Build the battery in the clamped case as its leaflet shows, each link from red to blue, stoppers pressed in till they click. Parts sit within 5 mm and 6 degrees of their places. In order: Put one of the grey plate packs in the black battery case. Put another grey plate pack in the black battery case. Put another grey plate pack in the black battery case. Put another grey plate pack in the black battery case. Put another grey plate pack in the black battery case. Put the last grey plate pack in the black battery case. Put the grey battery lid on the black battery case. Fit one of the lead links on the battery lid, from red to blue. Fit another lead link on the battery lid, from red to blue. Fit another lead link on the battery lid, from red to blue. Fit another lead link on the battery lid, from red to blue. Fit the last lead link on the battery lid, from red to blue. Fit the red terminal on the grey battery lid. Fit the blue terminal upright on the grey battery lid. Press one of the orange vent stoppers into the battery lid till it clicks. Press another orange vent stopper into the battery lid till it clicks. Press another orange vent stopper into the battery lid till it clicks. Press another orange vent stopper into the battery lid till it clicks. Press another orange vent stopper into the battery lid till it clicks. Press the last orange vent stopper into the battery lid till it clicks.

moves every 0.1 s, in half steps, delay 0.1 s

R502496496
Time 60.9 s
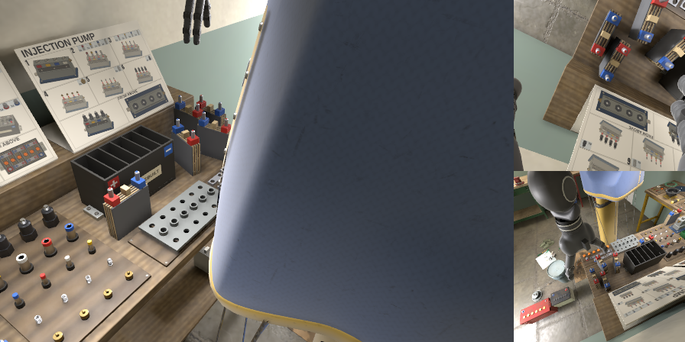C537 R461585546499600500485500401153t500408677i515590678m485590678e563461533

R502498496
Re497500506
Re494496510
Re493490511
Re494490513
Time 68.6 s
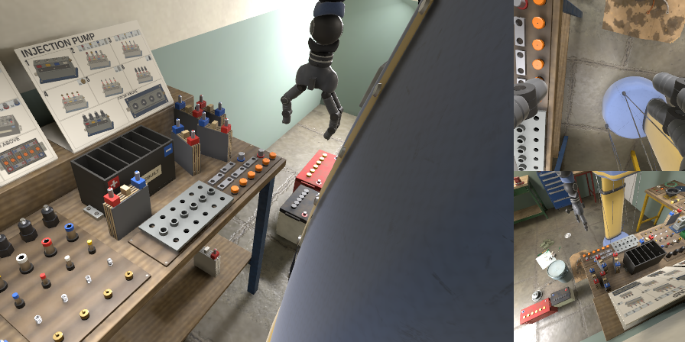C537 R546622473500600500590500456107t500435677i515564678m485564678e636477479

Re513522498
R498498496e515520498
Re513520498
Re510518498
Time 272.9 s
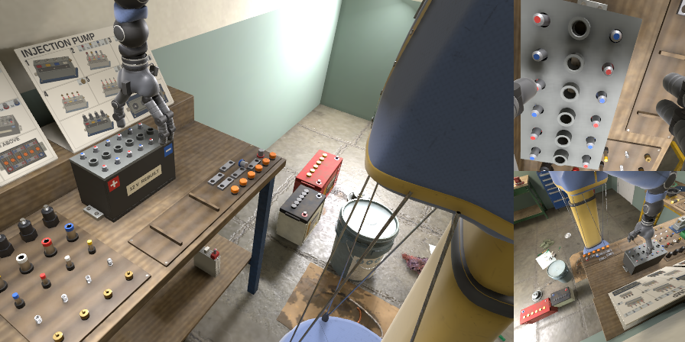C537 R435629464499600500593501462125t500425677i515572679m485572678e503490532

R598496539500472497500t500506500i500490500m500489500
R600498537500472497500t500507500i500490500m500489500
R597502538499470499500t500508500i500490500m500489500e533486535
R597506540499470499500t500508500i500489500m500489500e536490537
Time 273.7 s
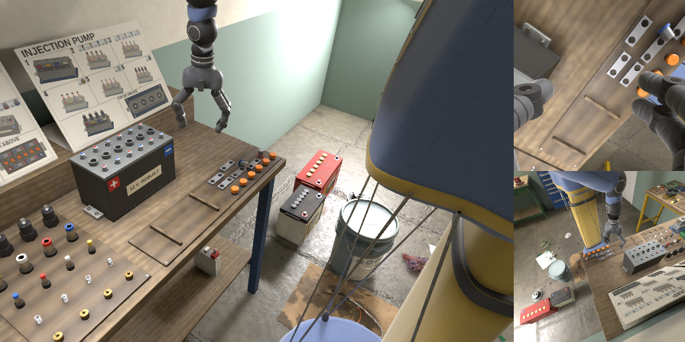C537 R471630479499600501600501501083t500442677i515549679m485546678e524485555

R580550532499472499500t500510500i500488500m500488500e533564537
R576558528500472500500t500511500i500487500m500487500e533578535
R571568527501472499500t500512500i500489500m500494500e527574529
R567570525500470500500t500512500i500494500m500495500e520566519
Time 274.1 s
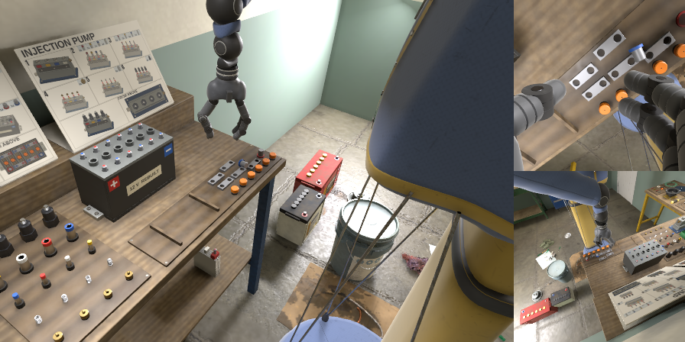C537 R489642486500600500597500525053t500456677i515532679m485530678e535497566

R566576524500470500500t500513500i500496500e533582526
R564580526500472500500t500502499i500497499m500497499e537588525
R553564523500478500500t500506498i500494498m500494498e524560515
R537544513499484501500t500502499i500499499m500499499
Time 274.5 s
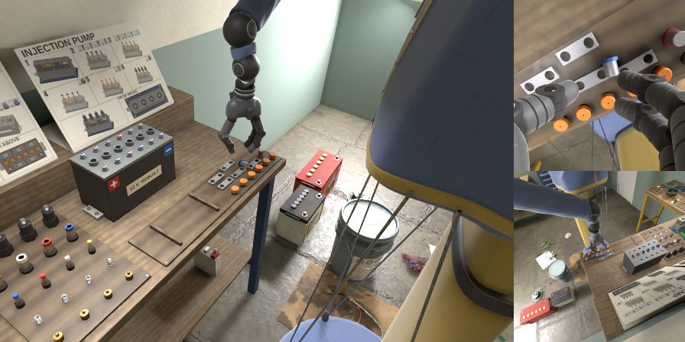C537 R502658491501600500590500544037t500466677i515526678m485526678e544513573

R521522507t500509499i500496499m500496499
R509510503500498500500t500512497i500493498m500493498
Rt500514496i500490497m500490497
Rt500497502i500505502m500505502
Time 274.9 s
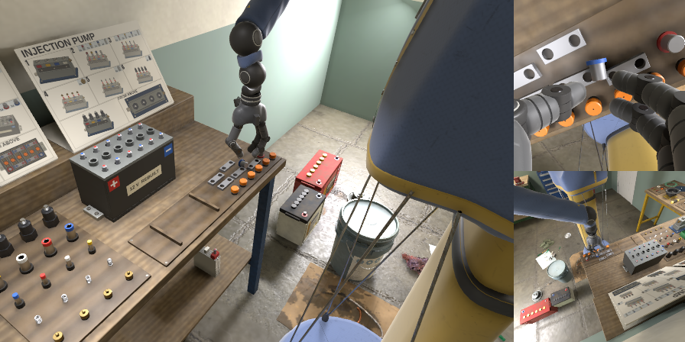C537 R505662492500600500587500549020t500478674i515520676m485520676e547517575

Ri500508502
hold
R504500501501508501500m500503501
R504500501503524500500
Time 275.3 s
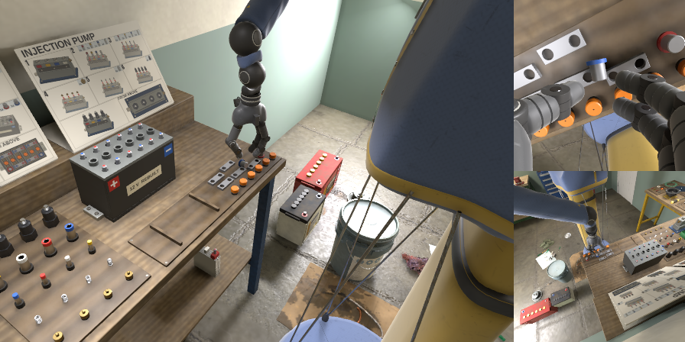C537 R505662492500600500588500548031t500473677i515526678m485526678e547517575

R503502500504544501500
R501504501506564500500e477512486
R503504500507576498500
R501504499507580498500
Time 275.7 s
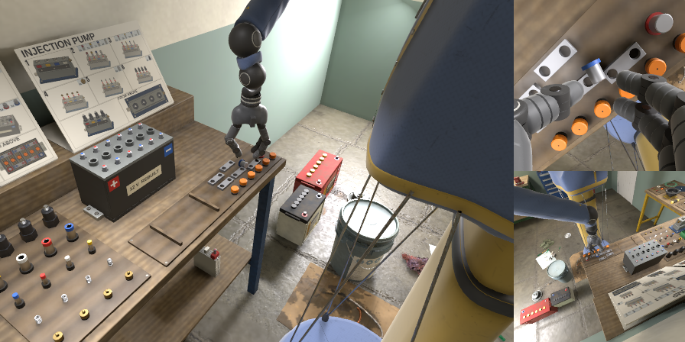C537 R505662492501600503599499514031t500472677i515526678m485526679e546519574

R503504500506580497500
R503504503507580496500e474514484
R503502503507580496500
R501502501506580494500
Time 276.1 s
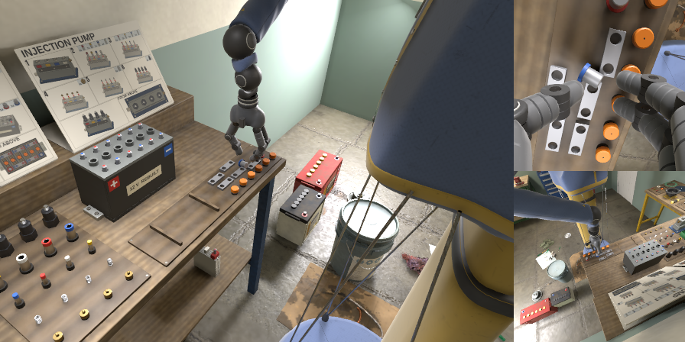C537 R505662492505600505590497457031t500472677i515526678m485526679e544522573

R503504500504580493500e487518490
R503504503503580494500
R503504503503578494500
R503504503501578493500e507522501
